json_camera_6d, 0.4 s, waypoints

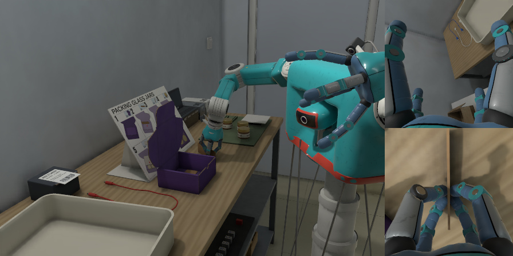R 70 95 1423, -13 82 55, 95 26 -15, 8, tips 0 -11 122, 11 0 122, 0 11 123, -11 0 123. L 183 -46 543, -91 34 24, 26 0 97, 126, tips 0 73 123, 73 0 123, 0 -73 123, -73 0 123. Base. Camera 584, -3 -95 -32
{"right": {"position": [0.070, 0.095, 1.423], "rotation": [0.265, -0.506, 0.821, 0.955, 0.257, -0.150], "gripper": 0.008, "thumb": [0.000, -0.011, 0.122], "index": [0.011, 0.000, 0.122], "middle": [0.000, 0.011, 0.123], "ring": [-0.011, 0.000, 0.123]}, "left": {"position": [0.183, -0.046, 0.543], "rotation": [-0.325, -0.941, 0.089, 0.256, 0.003, 0.967], "gripper": 0.126, "thumb": [0.000, 0.073, 0.123], "index": [0.073, 0.000, 0.123], "middle": [0.000, -0.073, 0.123], "ring": [-0.073, 0.000, 0.123]}, "base": [0.000, 0.000, 0.000]}

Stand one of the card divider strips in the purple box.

{"right": {"position": [0.070, 0.095, 1.424], "rotation": [0.266, -0.506, 0.821, 0.955, 0.257, -0.151], "gripper": 0.020, "thumb": [0.000, -0.017, 0.122], "index": [0.017, 0.000, 0.122], "middle": [0.000, 0.017, 0.123], "ring": [-0.017, 0.000, 0.123]}, "left": {"position": [0.183, -0.046, 0.543], "rotation": [-0.325, -0.942, 0.089, 0.256, 0.003, 0.967], "gripper": 0.126, "thumb": [0.000, 0.073, 0.123], "index": [0.073, 0.000, 0.123], "middle": [0.000, -0.073, 0.123], "ring": [-0.073, 0.000, 0.123]}, "base": [0.000, 0.000, 0.000]}
